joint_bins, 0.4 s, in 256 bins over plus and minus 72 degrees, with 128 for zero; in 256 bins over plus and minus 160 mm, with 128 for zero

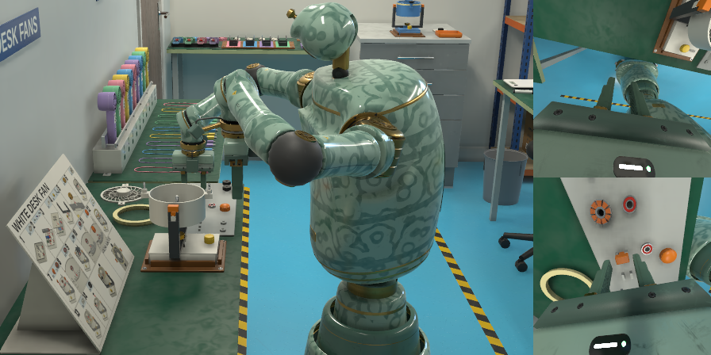R joints 92 73 -96 121 107 -93 -4, 415 -339 40, 0 1 -100, -99 16 0, 38. L joints 117 50 -82 131 152 -121 114, 367 184 242, -1 -1 -100, -18 -98 1, 26. Torso joints 246. Base. Camera 577 1683 807, -17 -93 -33, -98 17 1

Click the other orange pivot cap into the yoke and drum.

125 127 127 127 122 131 128 88 128 128 128 128 128 128 128 61 128 128 128 128
